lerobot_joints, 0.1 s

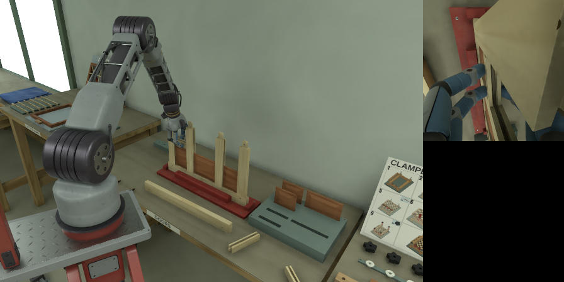R joints 40 52 92 -17 26 42, 646 -452 198, 8 -23 -97, 38 -89 24, 15, tips 19 -17 146, 18 15 146, -18 15 146, -18 -16 146. Torso joints 587. Base. Camera -582 21 872, 79 -41 -45, -45 -89 1
{"j1.pos": 40.0, "j2.pos": 51.5, "j3.pos": 91.8, "j4.pos": -17.2, "j5.pos": 25.6, "j6.pos": 42.1, "grip.pos": 12, "thumb_x.pos": 18.6, "thumb_y.pos": -16.6, "thumb_z.pos": 146.0, "index_x.pos": 18.4, "index_y.pos": 14.8, "index_z.pos": 146.2, "middle_x.pos": -18.4, "middle_y.pos": 15.3, "middle_z.pos": 146.3, "ring_x.pos": -18.4, "ring_y.pos": -15.9, "ring_z.pos": 146.3, "t1.pos": 586.5, "forward.pos": 0.0, "left.pos": 0.0, "turn_left.pos": 0.0}

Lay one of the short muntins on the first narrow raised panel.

{"j1.pos": 40.0, "j2.pos": 52.9, "j3.pos": 91.6, "j4.pos": -18.1, "j5.pos": 24.4, "j6.pos": 43.0, "grip.pos": 0, "thumb_x.pos": 18.6, "thumb_y.pos": -6.0, "thumb_z.pos": 142.0, "index_x.pos": 18.4, "index_y.pos": -0.1, "index_z.pos": 140.5, "middle_x.pos": -18.4, "middle_y.pos": 0.8, "middle_z.pos": 140.8, "ring_x.pos": -18.4, "ring_y.pos": 0.8, "ring_z.pos": 139.2, "t1.pos": 586.5, "forward.pos": 0.1, "left.pos": 0.0, "turn_left.pos": 0.0}
